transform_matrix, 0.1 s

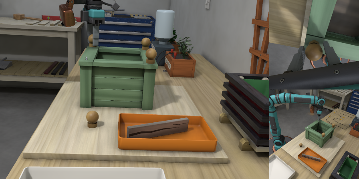R 508 316 201, 0 0 -100, 38 -92 0, 44. Camera 542 -795 396, 12 94 -33, 99 -10 6
matrix: 0.923 0.384 -0.002 0.508 0.384 -0.923 0.005 0.316 0.000 -0.005 -1.000 0.201; gripper: 0.044

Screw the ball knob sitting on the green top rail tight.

matrix: 0.957 0.290 0.001 0.507 0.290 -0.957 0.001 0.316 0.001 0.000 -1.000 0.200
